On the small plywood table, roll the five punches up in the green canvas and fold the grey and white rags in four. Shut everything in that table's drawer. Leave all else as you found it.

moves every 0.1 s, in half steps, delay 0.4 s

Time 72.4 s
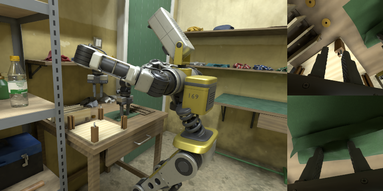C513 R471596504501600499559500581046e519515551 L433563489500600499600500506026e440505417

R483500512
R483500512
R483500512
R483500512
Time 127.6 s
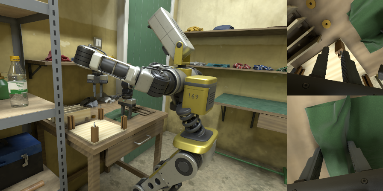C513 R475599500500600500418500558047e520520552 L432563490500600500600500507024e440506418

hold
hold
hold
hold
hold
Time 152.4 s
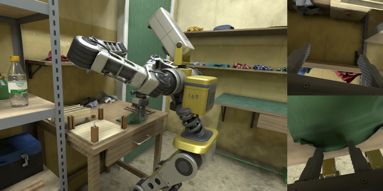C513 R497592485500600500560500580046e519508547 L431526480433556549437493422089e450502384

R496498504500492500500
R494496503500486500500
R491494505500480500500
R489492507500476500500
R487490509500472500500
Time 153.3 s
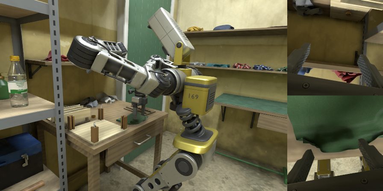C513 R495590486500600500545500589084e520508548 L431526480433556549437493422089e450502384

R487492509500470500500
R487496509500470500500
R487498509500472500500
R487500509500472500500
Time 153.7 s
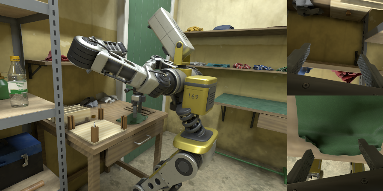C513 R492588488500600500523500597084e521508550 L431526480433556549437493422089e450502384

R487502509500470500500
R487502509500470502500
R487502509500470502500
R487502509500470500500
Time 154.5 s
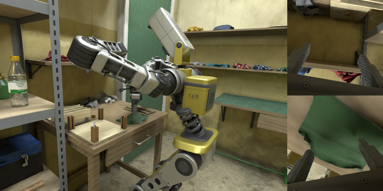C513 R486588492500600500478500598084e521511552 L431526480433556549437493422089e450502384

R489502509500472500500
R487502509500472500500
R487502507500470500500
R487502507500470500500
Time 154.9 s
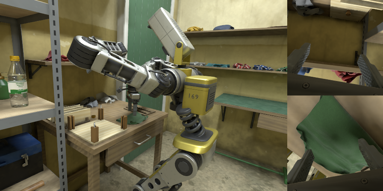C513 R484588494500600500457500590084e521512552 L431526480433556549437493422089e450502384

R487502509500470500500
R487502509500470500500
R489502509500474500500
R491500507500480502500
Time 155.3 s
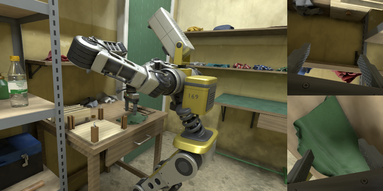C513 R481589496500600500438500579084e521514552 L431526480433556549437493422089e450502384

R494500503500484502500
R496500502500488500500
hold
R498502500
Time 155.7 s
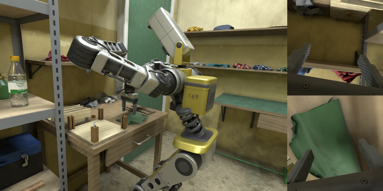C513 R479589498500600500423500564084e521515553 L431526480433556549437493422089e450502384

hold
R500500500
R500502500
R500518500
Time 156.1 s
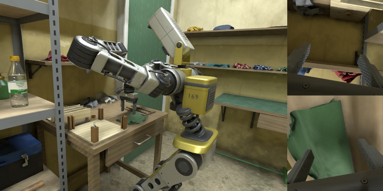C513 R478589498500600500419500559084e521515553 L431526480433556549437493422089e450502384

R502536500
R502544500
R502542500
R502526500
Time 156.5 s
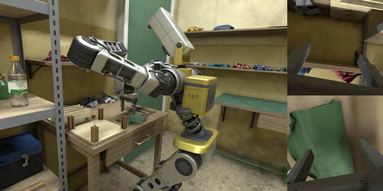C513 R478591498500600500419500559084e521516553 L431526480433556549437493422089e450502384

hold
R500502500
hold
R500500500500500500495
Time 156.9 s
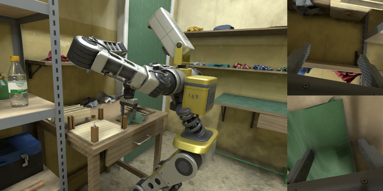C513 R478599498500600500419500559084e520521552 L431526480433556549437493422089e450502384

hold
R500498500500500500495
hold
R500500500500500500495
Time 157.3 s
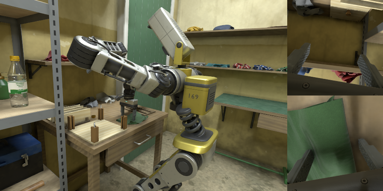C513 R478599498500600500419500559079e520521552 L431526480433556549437493422089e450502384

hold
R500500500500500500495
hold
R500500500500500500495
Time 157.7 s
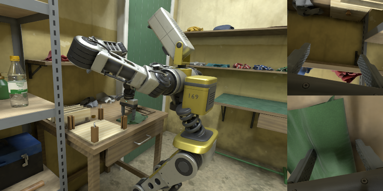C513 R478599498500600500419500559069e520521552 L431526480433556549437493422089e450502384

hold
R500500500500500500495
hold
R500502500500500500495
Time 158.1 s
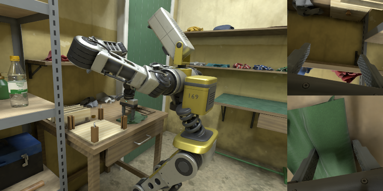C513 R478599498500600500419500559060e520521552 L431526480433556549437493422089e450502384

hold
R500500500500500500495
hold
R500500500500500500495
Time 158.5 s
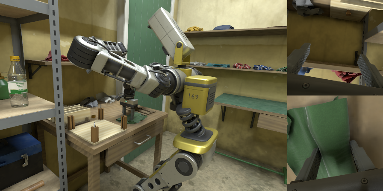C513 R478599498500600500419500559050e520521552 L431526480433556549437493422089e450502384

hold
hold
hold
hold
hold
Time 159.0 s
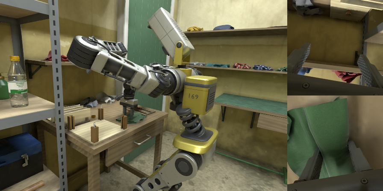C513 R478599498500600500419500559047e520521552 L431526480433556549437493422089e450502384

R500496500
R500490500
R498482500
R500476500
R500470500
R500464500
R498464500
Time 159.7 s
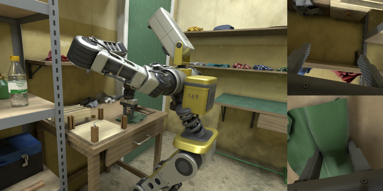C513 R478598498500600500419500559047e520520553 L431526480433556549437493422089e450502384

R500466500500500500495
R500472500
R500484500
hold
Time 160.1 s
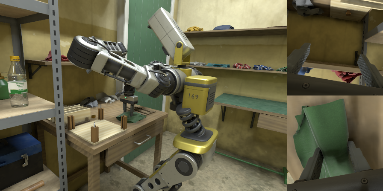C513 R478591498499600500419500559042e521516553 L431526480433556549437493422089e450502384

hold
R500500500
R500500500500500500495
hold
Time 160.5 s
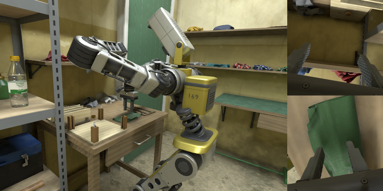C513 R478586498499600500419500559042e522514553 L431526480433556549437493422089e450502384

R500500500500500500495
hold
R500500500500500500495
hold
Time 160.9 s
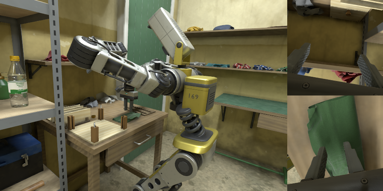C513 R478586498500600500419500559032e522514553 L431526480433556549437493422089e450502384

R500500500500500500495
hold
R500500500500500500495
hold
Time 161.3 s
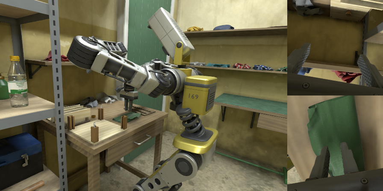C513 R478586498500600500419500559022e522514553 L431526480433556549437493422089e450502384

R500500500500500500497
hold
R500500500500500500497
hold
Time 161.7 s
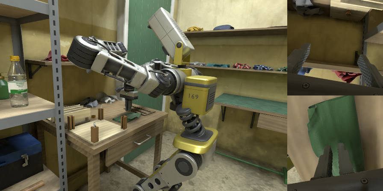C513 R478586498500600500419500559012e522514553 L431526480433556549437493422089e450502384

hold
hold
hold
hold
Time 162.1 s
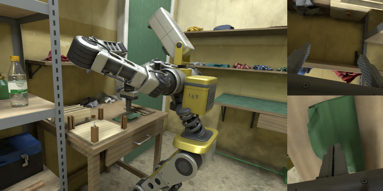C513 R478586498500600500419500559001e522514553 L431526480433556549437493422089e450502384

hold
R502500500500502500523 L502502500500496498460
R504500502500504500500 L506506499503492494460
R504500504500506500500 L508510499503486490460
R505500507500506500500 L510514499503482486473
R507500507500508500500 L514518497506478482500
R509498509500512500500 L516520495508474481500
R509498509500512500500 L518520498508472479500
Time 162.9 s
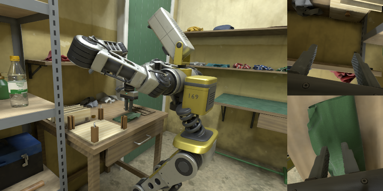C513 R478586499499600500421500561024e522514554 L432527480433558546442496419042e449501386

R509500509500512500500 L518520498506472478500
R509500507500512500500 L520522498506472478500
R509498507500512500500 L518522498506472478500
R509498509500512500500 L518520498506472478500
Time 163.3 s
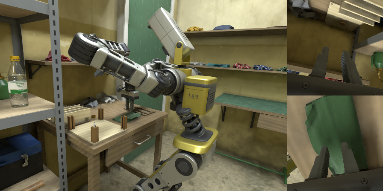C513 R480586500499600500425500566024e524513555 L435531480433564538456506411024e448498392

R509500509500510498500 L520520498508472479500e500488520
R507500509500510498500 L520520498508472479500
R507500509500512500500 L520520498506474478500
R509500509500512500500 L520522498506474478500
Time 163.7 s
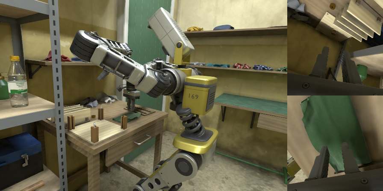C513 R482586502499600500432500573024e526513557 L440536479439574526480517404024e447496398

R509498507500512500500 L520522498506472478500
R509498507500512500500 L520520498506472478500
R509500509500512500500 L522520498508472479500
R509500509500510500500 L522520500508472479500
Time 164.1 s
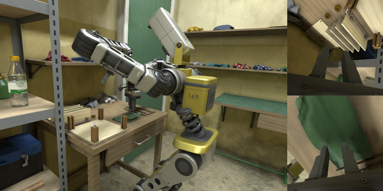C513 R484586504500600500438500578024e527513559 L444540479445582519500523403024e447494402

R509498507500510500500 L522520500506472478500
R509498509500512500500 L520520500506472478500
R509500509500512500500 L522520500506474478500
R507500507500512500500 L522520500508474479500
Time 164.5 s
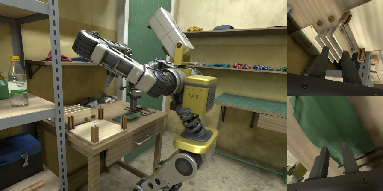C513 R486585506500600500445500584024e529512560 L449545478457589513528527408024e446495404

R507498507500512500500 L522518500508472479500e498504498
R509500509500512500500 L520520500506472478500
R509500509500512498500 L522520502506472478500
R507500507500510498500 L522520502506472480500
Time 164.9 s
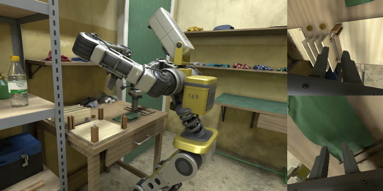C513 R488585507500600500452500588024e531512562 L453549478468594510548525416024e444497406

R508502505500510500500 L522520502506470482500
R510502505500512500500 L522524502503468488500
R508502505500512500500 L522528504501466492500
R508502505500512500500 L522528506499466494500
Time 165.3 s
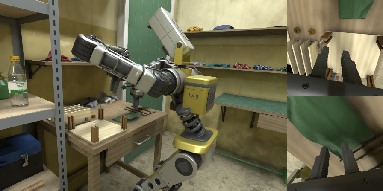C513 R489585509500600500460500592024e533511563 L458553479481598509568520429024e444499405

R508502505500512500500 L522528506499466492500
R508502505500512500500 L522528506499466492500e500496522
R508502505500512500500 L522528506499466494500
R508502505500510500500 L522528506499464494500
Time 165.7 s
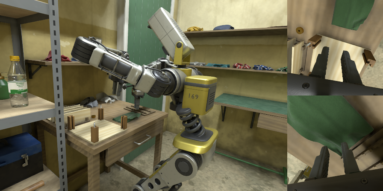C513 R491586510500600500468500595024e535511564 L462558479487599507585515449024e443500409

R508502505500510500500 L522528506499464494500
R508502505500512500500 L520528506501466494500
R508502505500512500500 L522528506501466494500
R508502505500512500500 L522528506499464492500
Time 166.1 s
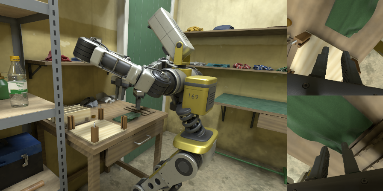C513 R493586511500600500477500597024e536511566 L467565481491600503596509472024e443499414

R508504505500512500500 L522530506499466492500
R508504505500512500500 L520538506499468494500
R508506503500510500500 L516546505500472496500e498512524
R504510502500506500500 L510556505500482498500e496518524
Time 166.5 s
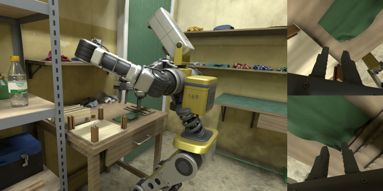C513 R495586512500600500485500599024e538511567 L472571482495600501600505498024e442501419

R502516500e496500498 L506560503500492498500e494524522
R500516500 L502552502500496498500
R500512500 L500538500
L500520500
